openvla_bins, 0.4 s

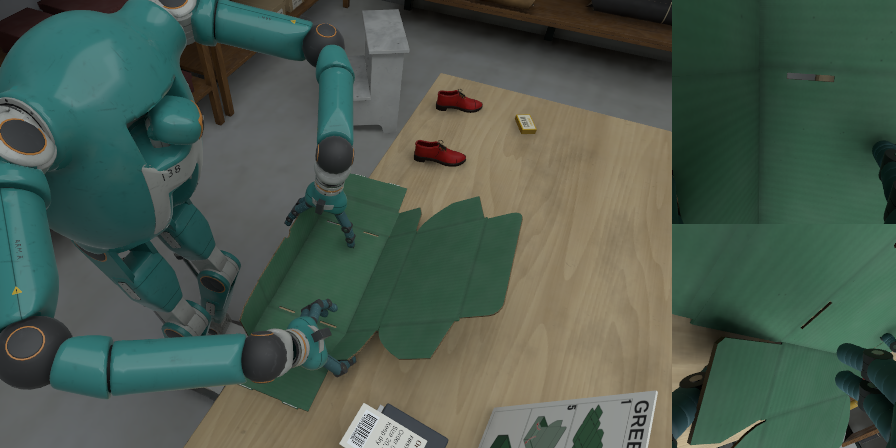R 3 207 925, 47 6 88, -43 -86 28, 83, tips 0 -52 145, 12 47 147, -12 47 147. L -36 12 1114, -14 61 78, 91 38 -13, 126, tips 0 77 145, 12 -72 147, -12 -73 147. Base. Camera 1674, -1 -66 -75

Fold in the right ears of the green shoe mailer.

113 92 135 89 125 87 167 128 129 128 128 128 128 128 128 128 128 128 128 128 128 128 238 128 126 129 128 127 128 128 128 128 128 128 128
